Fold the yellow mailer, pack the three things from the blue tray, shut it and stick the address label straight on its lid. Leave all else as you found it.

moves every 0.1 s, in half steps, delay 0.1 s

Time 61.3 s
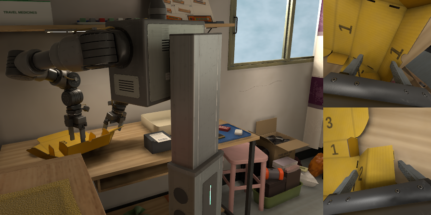C516 R428628594466593515557508582110e496554625 L398621537500600500580500440080e369525492

R513450513496502489500e475438519 L519488445
R510458509498502489500e470436514 L516494448
R505470503498502489500e472448508 L513500460
R502482500e481464504 L509504471
R500492500497500495500e489480502 L506506483
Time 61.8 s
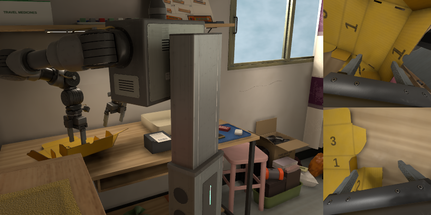C516 R430618596474596513559505580110e490540628 L402619525500600500580500440080e366524485

R500496500 L503504495500500500500
R502500500
L500500500
hold
R497494493498500500484e494490501 L498504501502502499500
R496484481496500499500e484474500 L492512506505508495500
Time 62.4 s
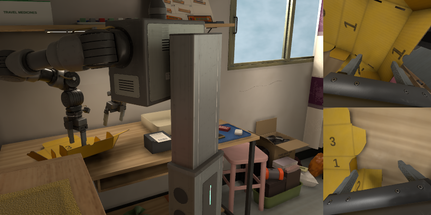C516 R430618596475596512559505580110e490539628 L402620525500600500580500440080e366525484

R493472459492496498477e468456495 L487524511506512493495
R489464440491488496500e457442490 L484536517508514492500
R484468428493470494472e449448480 L483546519511516490492
R481482424501448496500e453470475 L483552521511516490500
R479494423505432497488 L488552518510514492500
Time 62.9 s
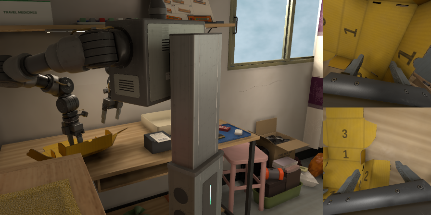C516 R427611582477597503546508588083e479527624 L399629529508599506572499430072e365532478

R479500423507424497500 L493548511510512494500
R479502423508420500495 L500544502507510496500
R478504425508420500500 L505540495
R479504423509420498497e448492451 L506538493e506522499
R478506425511422498500e447488447 L505534495e506518501
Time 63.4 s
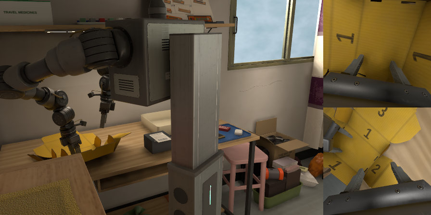C516 R421611562479598494476501597070e466526613 L398641530513599511566500424072e367540476

R479520433508434500500e455502446 L505528495e506518499
R480546444504450499500e467524449 L505524495e506516499
R483574459502470500500 L502518499
R482598471 L502514500
R486606482 L500510500
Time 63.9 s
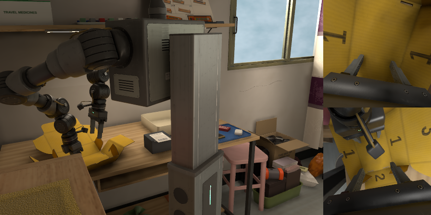C516 R416623546484598491435496576070e458535599 L399648529513599511566500425072e368544476

R492602490500500500500 L500506500
R497586495e504552472
R500564500
R501544502
R501536502
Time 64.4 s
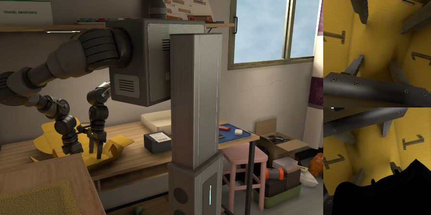C516 R414645544484598491435497576070e459548593 L399648529513599511566500425071e368544476

R500530502
R500526502
R500532502 L500506500500500498500
R499536504
R499536504
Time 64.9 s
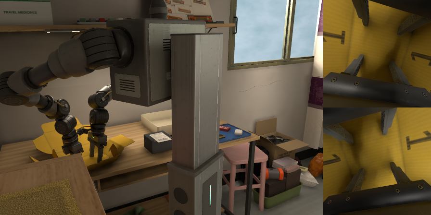C516 R415648544485598489435499576070e460549592 L399648529513599511566500425071e369544476

hold
hold
R500522502501500504500
R500510502497500503500
R500508510497498503500 L502506509
R501506521 L504506519500498500500
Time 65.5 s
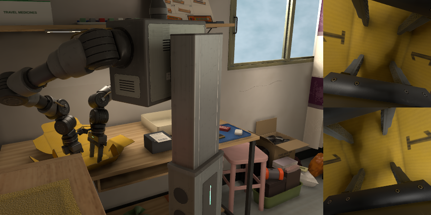C516 R415648544485598487434500575070e461550594 L399648529513599511566500425071e369544476

R502508535500496502500 L507506532500496498500
R506508546500494500500 L509506539500494498497
R508508555500492500500e514486530 L512506546500492500500
R509508560500492500500 L513506552500492500500
R509508560502492499500 L514506553500492498500
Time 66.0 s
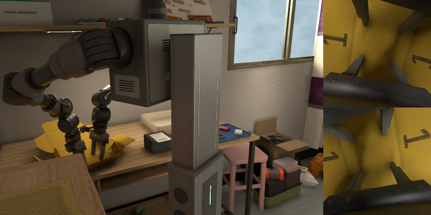C516 R415648553484598485430500572070e464547601 L401648538512599512570500428069e372545484

R510508562502492499500 L513506552500492498500
R507508559500492498500 L513506548500492498500
R505508557500492498500 L511506550500492500500
R507508551502492499500 L512506544500494500500
R508508547502494500500 L509506541500494498500
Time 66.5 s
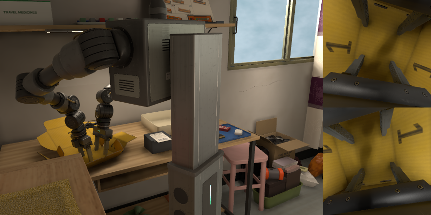C516 R417648567486598484425500566070e468544608 L404648550511599513575500433069e378547494

R508508543502496500500 L506506534500494498500
R506508534500496498500 L506506526500496500500
R503508523 L505506515
R501510513 L502506509500500498503
R501512506 L499500504e498492501
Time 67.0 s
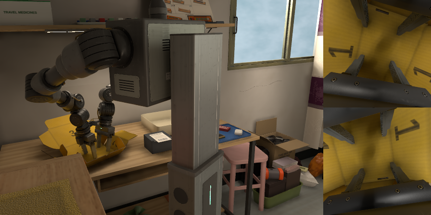C516 R418648574486598484423500563070e470544611 L405648557511599513577500436069e381548498

R501514504 L500488500500500500507
L501464496498500501500
R501516506 L502442490495500503503
L505422479492500506500
L510416465490500508500
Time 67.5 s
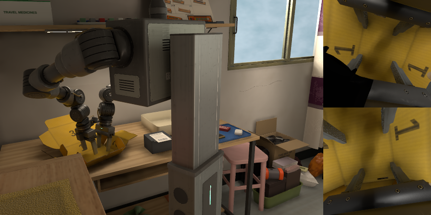C516 R418648574486598483423500563070e470544610 L407639555509599511577500436079e378540498

L509422451488500509500
L506436438488500507500e479446493
L498462430488500506500e478464480
L488484429490500506500e479472477
L486498443e484472482
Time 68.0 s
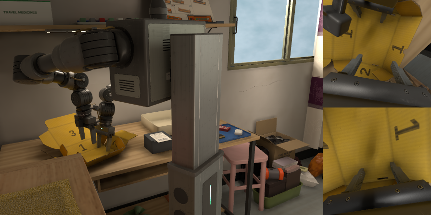C516 R418648574487598483423500563070e470544610 L408622539502600502577500436079e372529495

L488502464496500501500
L494504482
hold
hold
L497502503
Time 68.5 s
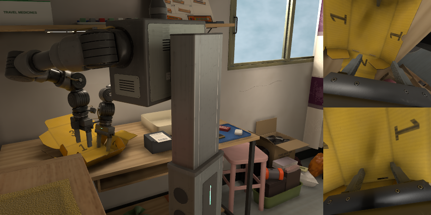C516 R418648574487598484423500563070e470544610 L407622532500600500577500436079e370526492

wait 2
L497502503
L497504505
hold
L497502503
hold
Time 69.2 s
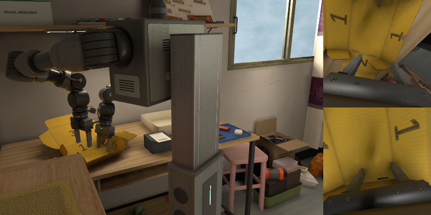C516 R418648574487598484423500563070e470544610 L407623533500600500577500436079e370526493

hold
R501518504505500497500 L493504486500502500500
R501518504510500492500 L488506471500504500500
R501518504513500489500 L481516457500506500500
R501518504515500487500 L478524454500508500500
R501518504515500489500 L480530471
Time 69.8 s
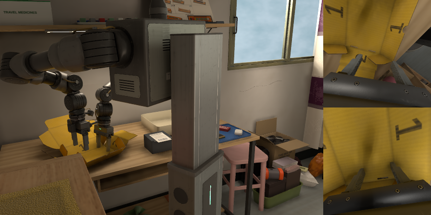C516 R418648574493599492423500563070e465543605 L404625524500600501574500433079e367528485

R501518504512500491500 L485528494
L490522508
L491516510
L487512511
L487508513
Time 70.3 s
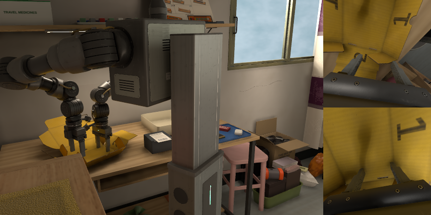C516 R418648574498600497423500563070e462543601 L401631524500600500574500433079e367532483

L483504519
L480506526500500500500
L476508533
L473512537e508496520
L474516533
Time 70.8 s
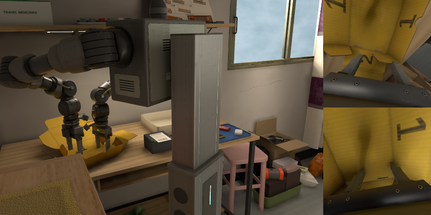C516 R418648574497600497423500563070e462543601 L396630530501600499574499432079e368530487

L475518527
L481518520
L486516515
L492514508
R501514504500502500505 L495512505
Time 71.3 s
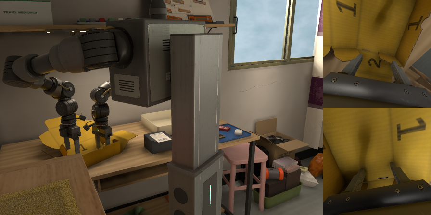C516 R418648574497600497423500563070e462543601 L392632535501600500574499432078e369531489

R501500502500506500500e501492504
R500480498500510500500 L497512503
R497450487495510503500
R497428470492504508500
R498422448487500511500
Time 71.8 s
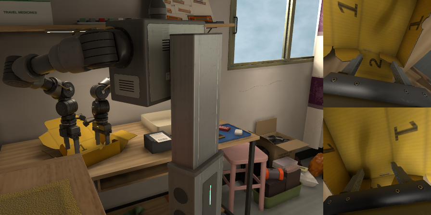C516 R418639571494600495426499567075e463537605 L391632535500600500574500433078e369531489

R498428428484500515500
R496448411482500516500e506488512
R494474404482500514500e499508496
R487502413485500511500e492526480
R481528432488500509500e494538474
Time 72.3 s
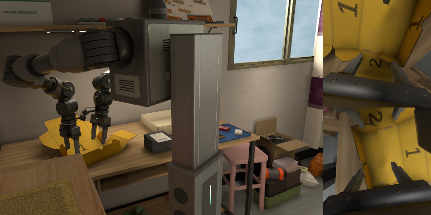C516 R417628549481596481426499567075e464536607 L391632535500600500574500433078e369531489

R481554459
R484570482
R488570497
R493560504
R496542507
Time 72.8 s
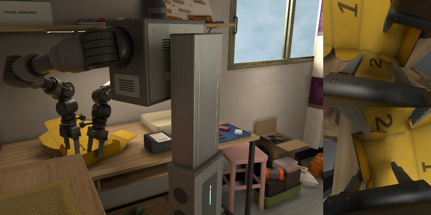C516 R414644543479595477426500567075e464548600 L391632535500600500574500433078e369530489

R495526505
R495518503
R495516503
R498516501
R498518501
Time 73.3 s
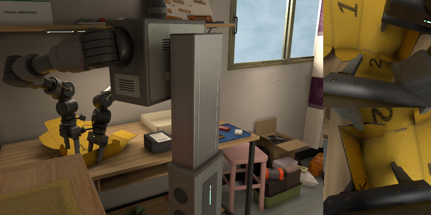C516 R413648544479595478426499567074e464551598 L391632535500600500574500433078e369530489

hold
hold
hold
L498500500
L498486501500500500514
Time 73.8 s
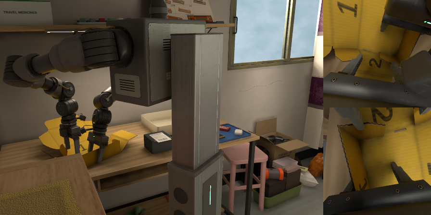C516 R413648544477595479426498568074e464551598 L392632535500600500574500432079e369530489

L488466507
L476452517500500500521
L453462534
L437486551
L442516548
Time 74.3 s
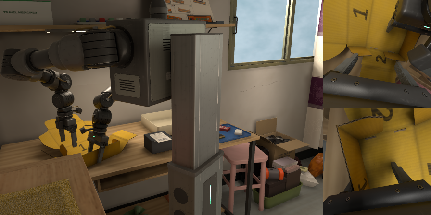C516 R413648543477595479426497568075e464551598 L383623541500600500574500432100e369524491

L457536533
L476542517
L491536504
L503526497
L506516493
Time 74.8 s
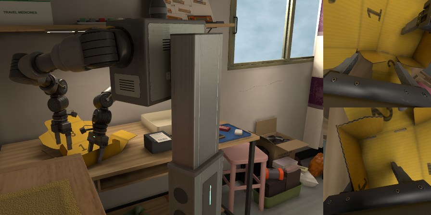C516 R413648544477595479426497568074e464551598 L378631545500600500574500432100e372530495

L509510490
L511506488e494494490
L516500485
L523496483500500498496
L529496480
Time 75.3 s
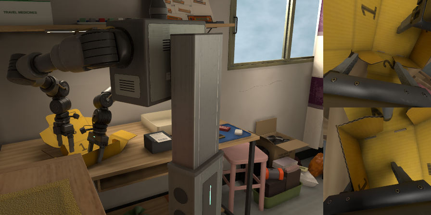C516 R413648544477595479426497568074e464551598 L382631542499600501574501432100e370529492

L532500477499500498486
L532506479
L527510482499500498490
L520514486
L513514489499500498486
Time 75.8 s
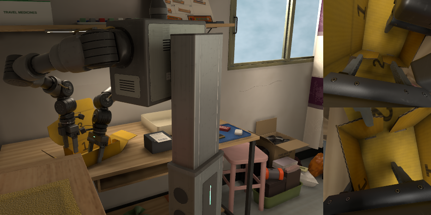C516 R413648544477595479426497568074e464551598 L390632537499600501574501433076e369530489

L508518492
L504520493
L504520493498500500489
hold
hold
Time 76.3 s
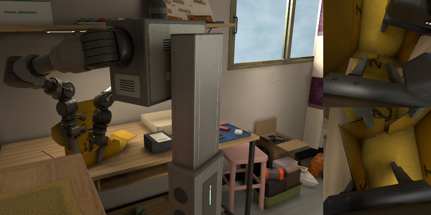C516 R413648544477595479426498568074e464551598 L391633535499600500574501433051e370531489

hold
L496502501
hold
hold
hold
L498502501
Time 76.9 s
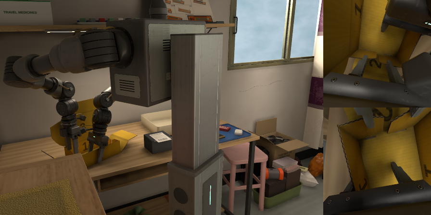C516 R413648544477595479426498568074e464551598 L391632535499600500574500433051e369531489

hold
hold
hold
hold
L498502501
hold
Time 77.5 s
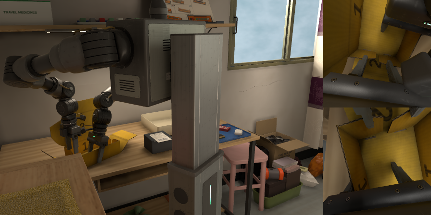C516 R413648544478595479426498568074e464551598 L392632535499600500574500433051e369531489

hold
hold
R500508502 L496504501500500500503
R500496502
R497470503
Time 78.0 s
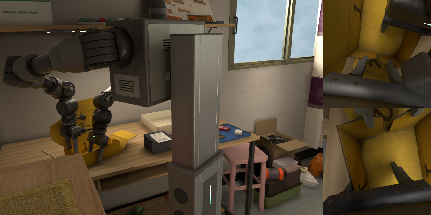C516 R413648544478595479426498567075e464551599 L391632536499600501574501433054e369531489

R497440503497500497497
R499414504
R504402509498500500492e496434534 L502506499
R520408527e510432547
R536420547499506498495
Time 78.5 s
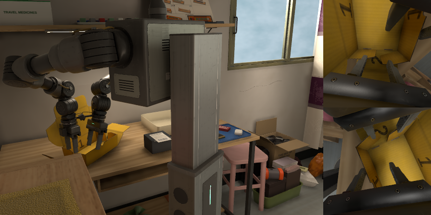C516 R414627546479595477426499567065e464537607 L391632536499600500574501433054e369530489

R551446561493522494500
R556466566488540489496
R553486564483560484500
R544494557480574481496e570508553
R541500555478580480500e569510547
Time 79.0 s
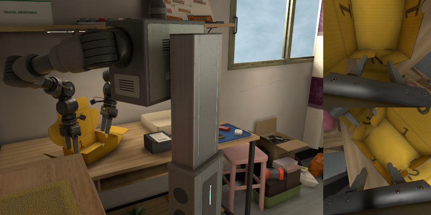C516 R428618563479594475462515591052e481534624 L391632536499600500574501433054e369531489

R539500552478580480495
R539500552478580480500
R539498554478580480495
R540498557478580480500
R542502559477574482491e581502531
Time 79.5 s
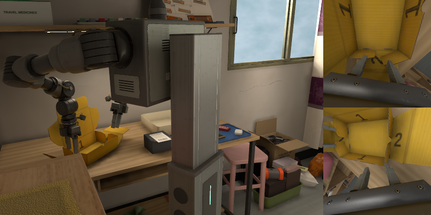C516 R438618578476593473536535587042e500537634 L391632536499600500574501433054e369531489

R547510571480556489500
R552518584484536496492
R557526598487516503500
R557534601488504507492
R547546589492500508500e575504505
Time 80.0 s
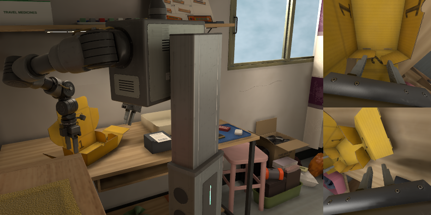C516 R452623601470589467560545566017e528538640 L391632536499600500574501433054e369531489

R531558569492500506500
R514568538494500507500
R495566511497500505500
R482556488497500503500
R473538475497500503500
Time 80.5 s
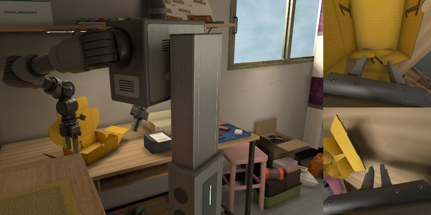C516 R455639609465586462558552563017e531545638 L391632536499600500574501433054e369531489

R477522476
R482510481500500502500
R490502489
hold
hold
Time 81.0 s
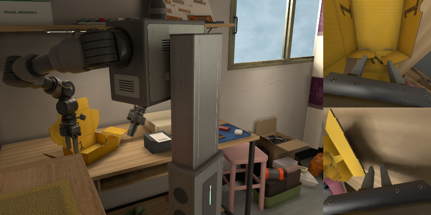C516 R451642605464585461557553563017e528549636 L391632536499600500574501433054e369531489

hold
R504500511500498500500 L500510502499496498500
R507500524500494500500 L499512504499492498494
R502502537500488500500 L501516506500486500500
R488502544498482500500 L500516508500482500492
R466502548500478498500 L502516509499482498500
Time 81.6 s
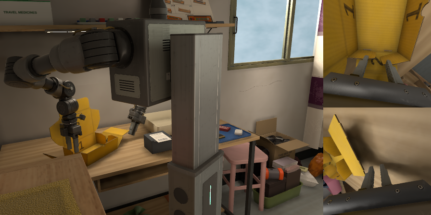C516 R451642612467584458551553567017e525547637 L392632537500600500580501439041e370532490

R448500545500476498500e406486488 L502516509499482498496
R438500537500482500500e401488483 L500518508500484500500
R435498530500490500500 L501518506500488500500
R450500513 L500518502500492500500
R467500501
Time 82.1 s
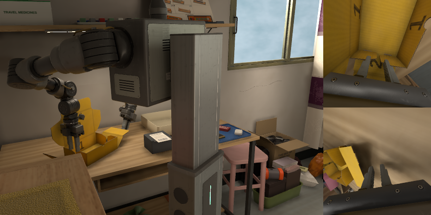C516 R437642620473584454542554573017e503545632 L392633539499600500586501449036e371533491

R484502496
R494502501 L498518500500498498500
hold
hold
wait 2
R498502501
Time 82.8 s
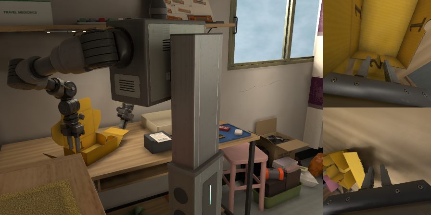C516 R436642620473585454542553573017e501545631 L393633539500600501587501450036e371533491

R495502503
hold
hold
hold
R495500495500498500505 L496518499500500502500
R492496490498498501523 L496518499501500504500
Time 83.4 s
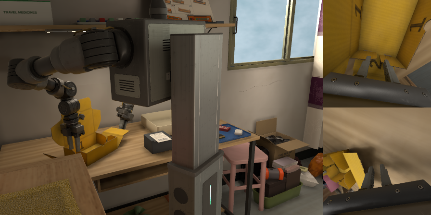C516 R435642620473585454542553574018e501545631 L392633539499600501587501450036e371533491

R489484487495500503500 L496518499503500505500
R489474485495500503525 L496520499503500505497
R488466483496500501500 L496520499503500505500
R486464480496500501510 L496520499503500505500
R481464475496500501500
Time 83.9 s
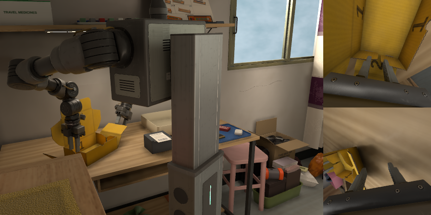C516 R433634615471582451540557572064e503543633 L392633540493600504586508450031e371534491

R479468468495500503507
R475474459493500503500
R470478454493500504507
R465486447493500504500
R466494445493500503505
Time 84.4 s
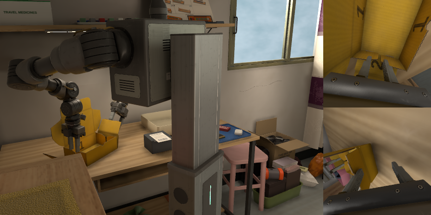C516 R426627604469579447538562568078e502543633 L392633540492600504586509450031e371534491

R467502447e476510486
R472508454496500501500e478508487
R482508473e488508491
hold
hold
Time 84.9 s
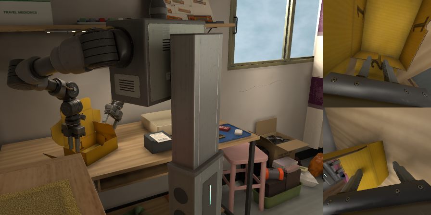C516 R421628595468577444538564566083e499545630 L392633540493600505586509450031e371534491

R498502501
hold
R492506492501500502500
R481514477503500505500
R473520465509500506490
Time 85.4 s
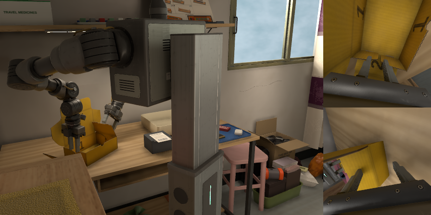C516 R420629593467576445537564567083e498546629 L392633540492600504586509450031e371534491

R470522462519500505500
R471522465530502503483
R477528468538504503500
R485534478545506502496
R492540490549508501500e466508478
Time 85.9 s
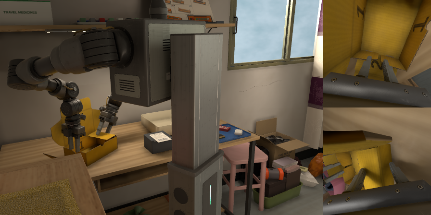C516 R414635584462587469536544582062e493549625 L392633540492600505586509450031e371534491

R496544499551512502493e463510473
R499546504551514502500
R503544505547514503492
R504538507540514503500
R505526505528510502490
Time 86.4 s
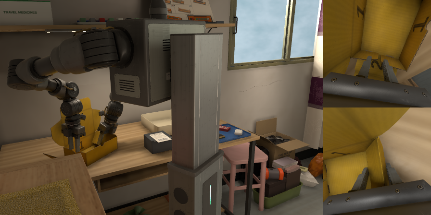C516 R415645585459590513546508588047e484554616 L392633540492600505586509450031e371534491

R506512510518508500492
R504504507510504502490
R504502509503502503488
R506500512501500502472
R506498512
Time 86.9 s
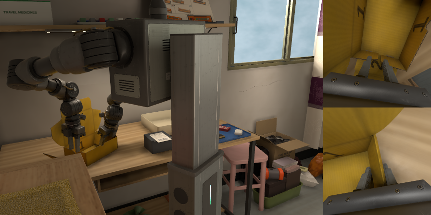C516 R416646587461589523550499587026e482556614 L392633540493600505586509450031e371534491

R502498509501498504490
R499498506501500504493
R501500506500500502494
R500500508500500500484
hold
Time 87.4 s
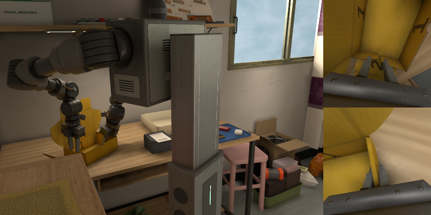C516 R417645588459588523550500587010e484556616 L392633540493600505586509450032e371534491

hold
R499500504
hold
hold
R499506504498500500504
